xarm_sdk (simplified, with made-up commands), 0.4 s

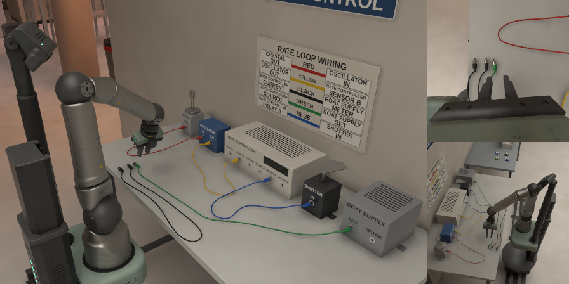R 332 289 88, -1 47 -88, 100 4 1, 25. Base. Camera -281 -996 846, 53 71 -46, 80 -60 0
arm.set_servo_cartesian([332.1, 289.0, 88.2, 179.6, -28.1, 92.4])
arm.set_gripper_position(190)
base.move(0.0, 0.0, 0.0)

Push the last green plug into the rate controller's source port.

arm.set_servo_cartesian([325.1, 310.0, 66.0, 180.3, -28.5, 94.5])
